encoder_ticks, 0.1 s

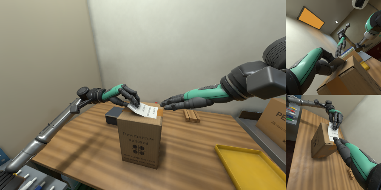R joints 75 53 -28 131 86 -95 25, 404 -131 245, 4 4 -100, 74 67 6, 29, tips 56 104 74, 27 143 97, 5 153 102, -17 144 97, -40 122 85. L joints 62 34 -33 87 139 -71 -67, 501 37 254, -9 -84 -54, 15 52 -84, 0, tips 15 -42 124, 24 -54 125, 5 -54 125, -10 -43 56, -22 -42 51. Torso joints 205. Base. Head 1 13. Camera 174 2 438, 92 2 -40, 2 -100 0
2898,2655,1730,3534,3026,968,2331,29,56,104,74,27,143,97,5,153,102,-17,144,97,-40,122,85,2758,2438,1677,3040,3631,1235,1282,0,15,-42,124,24,-54,125,5,-54,125,-10,-43,56,-22,-42,51,205,0,0,2048,2061,2201

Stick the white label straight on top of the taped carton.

2898,2655,1729,3534,3026,968,2331,30,55,104,75,27,143,98,5,153,102,-17,144,98,-39,122,85,2754,2441,1679,3049,3629,1243,1285,0,16,-45,123,23,-52,124,5,-52,124,-11,-43,56,-21,-41,51,205,0,0,2048,2061,2201
